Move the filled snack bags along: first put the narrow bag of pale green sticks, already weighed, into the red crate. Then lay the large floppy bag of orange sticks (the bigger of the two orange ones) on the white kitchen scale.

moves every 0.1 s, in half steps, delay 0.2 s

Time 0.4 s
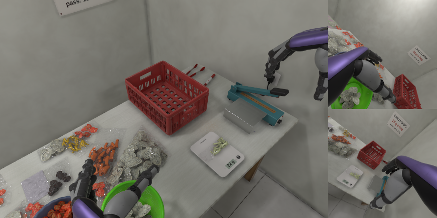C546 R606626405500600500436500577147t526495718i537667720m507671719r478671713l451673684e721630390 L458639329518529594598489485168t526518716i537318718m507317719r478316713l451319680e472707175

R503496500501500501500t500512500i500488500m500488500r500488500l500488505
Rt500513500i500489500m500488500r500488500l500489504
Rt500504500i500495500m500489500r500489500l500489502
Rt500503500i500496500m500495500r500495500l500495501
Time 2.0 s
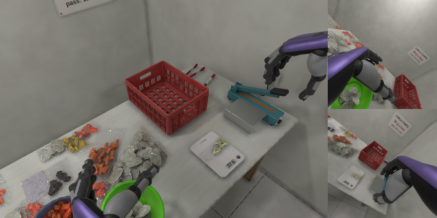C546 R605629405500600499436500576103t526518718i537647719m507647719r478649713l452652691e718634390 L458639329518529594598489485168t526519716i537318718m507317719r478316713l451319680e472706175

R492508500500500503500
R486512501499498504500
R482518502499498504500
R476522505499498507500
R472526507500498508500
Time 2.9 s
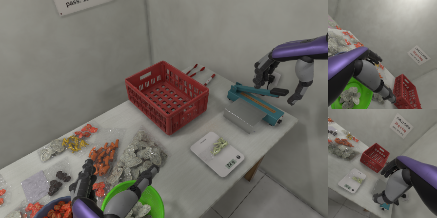C546 R595637408494600498434498575105t526517718i537648719m507648719r478649713l452652691e717642388 L458638329518529594598489485168t526519716i537318718m507317719r478316713l451319680e472706175

R459548509502498513500
R458552507501498514500
R461556507501498514500e489564471
R463558507501500514500
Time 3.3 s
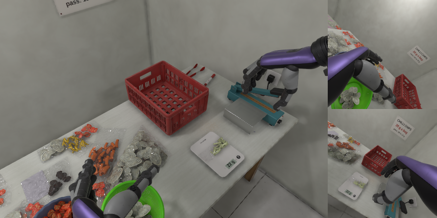C546 R585648410487599497432493573105t526517718i537648719m507648719r478649713l452652691e717651384 L458639329518529594598489485168t526519716i537318718m507317719r478316713l451319680e472706176

R465560506502500515500
R466562504503500514500
R469562504503500514500e493562461
R470562503503502514500e493562458
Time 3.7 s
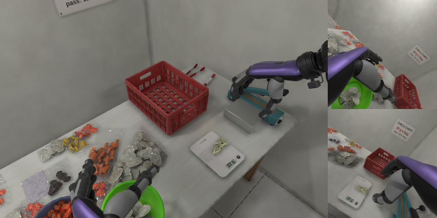C546 R575662412478597496432487572105t526517718i537648719m507648719r478649713l452652691e718662377 L458639329518529594598489485168t526519716i537318718m507317719r478316713l451319680e472706175

R476562500503502511500e495558458
R480560498503502511500e495552458
R483558498503502511500e497550459
R486556498505502510500e497548459
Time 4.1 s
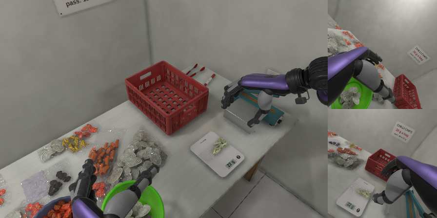C546 R569674413471596497432482571105t526517718i537648719m507648719r478649713l452652691e719673368 L458638329518529594598489485168t526519716i537318718m507317719r478316713l451319680e472706175

R490552496503500508500e496544461
R494548495503500508500
R496546496505502507500
R497542494503502506500
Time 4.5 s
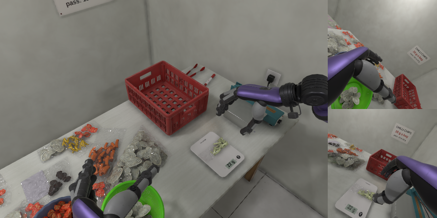C546 R566686412465594499434476571105t526517718i537648719m507648719r478649713l452652691e722680359 L458638329518529594598489485168t526519716i537318718m507317719r478316713l451319680e472706175

R498534493502502504500
R500528494502502504500
R500522494
R500518494501500501500
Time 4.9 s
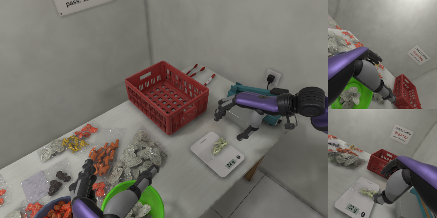C546 R564694412461592501435472571105t526517718i537648719m507648719r478649713l452652691e724685352 L458639329518529594598489485168t526519716i537318718m507317719r478316713l451319680e472706175

R501510496
R503504497
hold
hold
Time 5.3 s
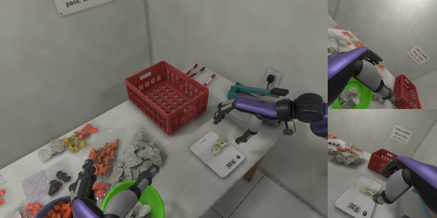C546 R564698411460592502436471571105t526517718i537648719m507648719r478649713l452652691e725686350 L458638329518529594598489485168t526519716i537318718m507317719r478316713l451319680e472706175

hold
hold
hold
R503496497
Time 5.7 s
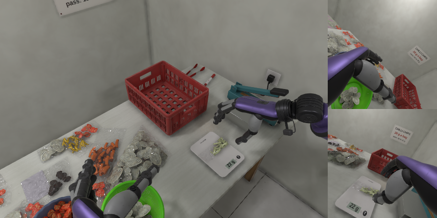C546 R564698411460592502436471571105t526517718i537648719m507648719r478649713l452652691e725686350 L458639329518529594598489485168t526519716i537318718m507317719r478316713l451319680e472706175

hold
hold
hold
R494520495t500503500i500498500m500497500r500498500l500498500
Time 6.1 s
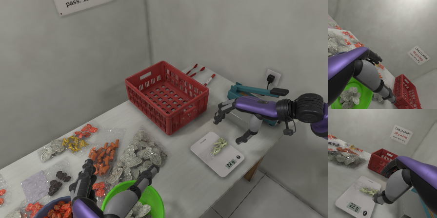C546 R564697411460592502436471571105t526517718i537648719m507648719r478649713l452652691e725686350 L458639329518529594598489485168t526519716i537318718m507317719r478316713l451319680e472706175

R488540489501502501500t500505500i500495500m500495500r500495500l500496500
R478556483t500505500m500495500l500496500
R472556480t500504500i500495500m500495500r500495500l500496500
R475550483t500504500i500495500m500495500r500495500l500496500
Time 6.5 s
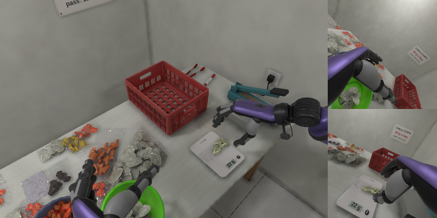C546 R561706409460592502436471571095t526521718i537643719m507643719r478644713l452647691e723690346 L458639329518529594598489485168t526519716i537318718m507317719r478316713l451319680e472706175

R484540485t500504500i500495500m500495500r500495500l500496500
R494532492t500504500i500495500m500495500r500495500l500496500
R497526494t500504500i500495500m500495500r500495500l500496500
R499514499t500504500i500495500m500495500r500495500l500496500
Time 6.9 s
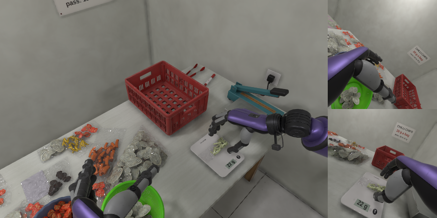C546 R557715407460592502436470571084t527526718i536637719m507636719r478637713l452642691e720695342 L458638329518529594598489485168t526519716i537318718m507317719r478316713l451319680e472706175

R501504499t500504500i500495500m500495500r500495500l500496500
Rt500504500i500495500m500495500r500495500l500496500
R501502499t499504500i500495500m500495500r500495500l500496500
Rt499504500i500495500m500495500r500495500l500496500
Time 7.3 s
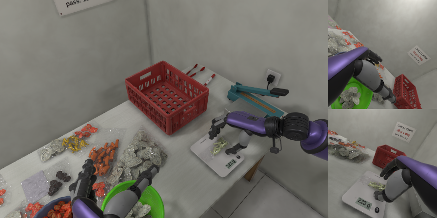C546 R557716406460592502436470571074t527530718i536631719m507630719r478632713l452637691e720696341 L458638329518529594598489485168t526519716i537318718m507317719r478316713l451319680e472706175

R501502499t499504500i500495500m500495500r500495500l500496500
Rt500504500i500495500m500495500r500495500l500496500
R500502500t500504500i500495500m500495500r500495500l500496500
R500502500t500504500i500495500m500495500r500495500l500496500
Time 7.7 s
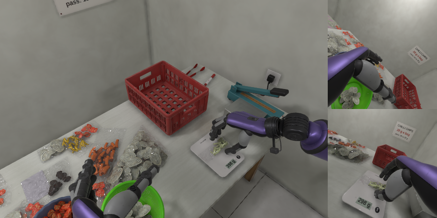C546 R557717406460592502436471571062t527535718i536624719m507624719r478625713l452632691e720696341 L458639329518529594598489485168t526519716i537318718m507317719r478316713l451319680e472706175

R501502499t499504500i500495500m500495500r500495500l500496500
R501502499t499504500i500495500m500495500r500495500l500496500
Rt499504500i500495500m500495500r500495500l500496500
R500502500t499504500i500495500m500495500r500495500l500495500
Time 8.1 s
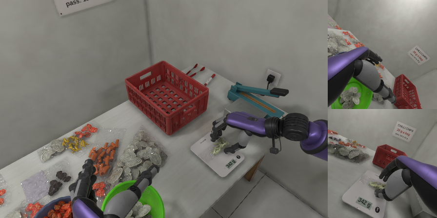C546 R557717406460592502436471571051t527540718i536617719m507617719r478618713l452627691e720696340 L458638329518528594598489485168t526519716i537318718m507317719r478316713l451319680e472706175

Rt499504500i500495500m500495500r500495500l500495500
R501502499t499504500i500495500m500495500r500495500l500495500
R501502499t500505500i500495500m500495500r500495500l500495500
R501502499t500505500i500495500m500495500r500495500l500495500
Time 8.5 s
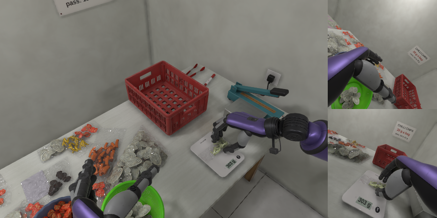C546 R557717407460592502436471571039t527546718i536611720m507610719r478612713l452620691e720696340 L458639329518529594598489485168t526519716i537318718m507317719r478316713l451319680e472706175

R500502500t500505500i500495500m500495500r500495500l500495500
R501502499t499505500i500494500m500495500r500495500l500495500
R501502499t499505500i500494500m500495500r500495500l500495500
R501502499t499505500i500494500m500495500r500495500l500495500
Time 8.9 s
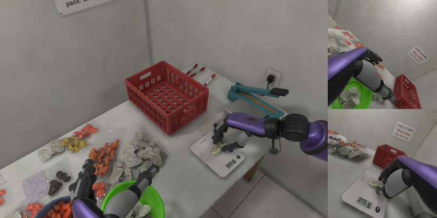C546 R557718407460592502436470571026t527552718i536604720m507604720r478606713l452614691e720696340 L458639329518529594598489485168t526519716i537318718m507317719r478316713l451319680e472706175

Rt500505500i500494500m500494500r500495500l500495500
R501502499t500505500i500494500m500494500r500494500l500495500
R501504499t500505500i500494500m500494499r500494500l500495500
Rt499506500i500493500m500493499r500494499l500495500
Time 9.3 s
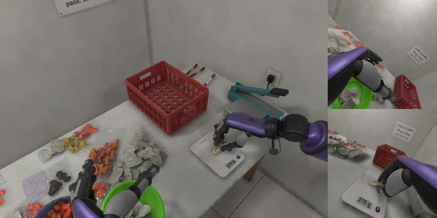C546 R557718407460592503436470571014t527557718i536596720m507598720r478599713l452607691e720696340 L458639329518529594598489485168t526519716i537318718m507317719r478316713l451319680e472706175

R501504499t499506499i500493499m500494499r500494499l500494500
Rt499507499i500494499m500494499r500494500l500494500
Rt500507499m500494499r500495500l500494500
Rt500505499i500496499m500498499r500495499l500492500
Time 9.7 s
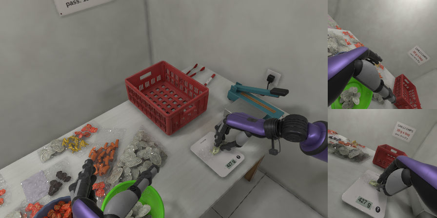C546 R557718407460592503436470571004t527562718i537590720m507593720r478593713l452599691e720696340 L458639329518529594598489485168t526519716i537318718m507317719r478316713l451319680e472706175

Rt500511497i500493498m500496498r500496499
Rt501516495i499490496m500495497
R503500497r501497499
R503488497
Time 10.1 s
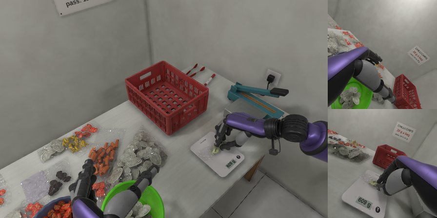C546 R557718407460591503436470571001t527563718i537589720m507591720r478590713l452592691e720696340 L458639329518529594598489485168t526519716i537318718m507317719r478316713l451319680e472706175

R501470499t501515496
R499452501
R496436504
R497430506
